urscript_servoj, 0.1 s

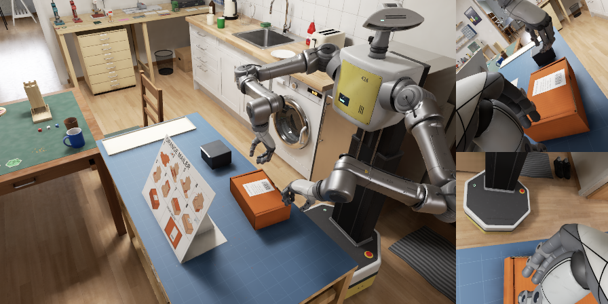R joints 72 35 -65 109 88 -91 -57, 567 -43 172, 37 -28 -88, -71 53 -47, 18, tips 16 33 134, 25 67 135, 6 67 135, -12 68 131. L joints 29 62 -22 114 96 -65 -32, 577 266 173, 5 -17 -98, -31 94 -17, 30, tips 15 -27 134, 25 -74 135, 6 -74 136, -11 -74 131. Torso joints 804. Base. Camera 1137 894 992, -34 -73 -59, -90 43 -1
servoj([1.2565, 0.6151, -1.1370, 1.9028, 1.5342, -1.5877, -0.9981]) # right
rq_move(212) # right
set_thumb([0.016, 0.033, 0.134]) # right
set_index([0.025, 0.067, 0.135]) # right
set_middle([0.006, 0.067, 0.135]) # right
set_ring([-0.012, 0.068, 0.131]) # right
servoj([0.5083, 1.0905, -0.3919, 1.9956, 1.6768, -1.1286, -0.5601]) # left
rq_move(181) # left
set_thumb([0.015, -0.027, 0.134]) # left
set_index([0.025, -0.074, 0.135]) # left
set_middle([0.006, -0.074, 0.136]) # left
set_ring([-0.011, -0.074, 0.131]) # left
set_torso([0.804])
set_base([0.000, 0.000, 0.0000])

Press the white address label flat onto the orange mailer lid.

rq_move(211) # right
set_index([0.025, 0.068, 0.135]) # right
set_middle([0.006, 0.067, 0.136]) # right
set_ring([-0.012, 0.068, 0.132]) # right
servoj([0.5071, 1.0909, -0.3916, 1.9972, 1.6764, -1.1277, -0.5597]) # left
set_index([0.025, -0.073, 0.135]) # left
set_middle([0.007, -0.074, 0.136]) # left
set_base([0.000, 0.000, -0.0003])
